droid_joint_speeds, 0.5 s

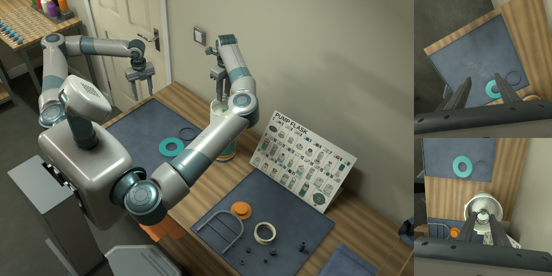R joints 103 5 -92 62 102 -96 -32, 703 18 375, -1 -1 -100, 100 -3 -1, 37. L joints 102 64 -103 112 94 -86 120, 540 388 256, 0 0 -100, 95 -31 0, 64. Torso joints 784. Base. Camera -221 -744 1393, 50 46 -73, 69 -72 1

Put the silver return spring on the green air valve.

[-0.01, -0.01, 0.00, -0.01, -0.01, 0.00, 0.00, 0.74, 0.00, 0.00, 0.00, 0.00, 0.00, 0.00, -0.01, 0.50, 0.000, 0.000, 0.000, 0.000]
